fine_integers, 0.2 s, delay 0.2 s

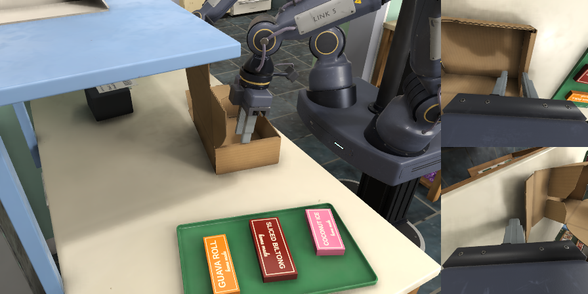R 458 -283 22, 23 67 -70, 9 70 70, 0. L 510 98 87, 18 -1 -98, 13 99 1, 29. Base. Camera 830 719 542, -32 -75 -58, -92 40 -1
45807,-28260,2182,2629,27309,11157,0,51044,9814,8745,1963,29585,-28,2850,0,0,0

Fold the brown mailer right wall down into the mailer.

46170,-24371,3036,2585,27449,10733,116,51022,9860,7972,1955,29630,-170,2845,4,3,1
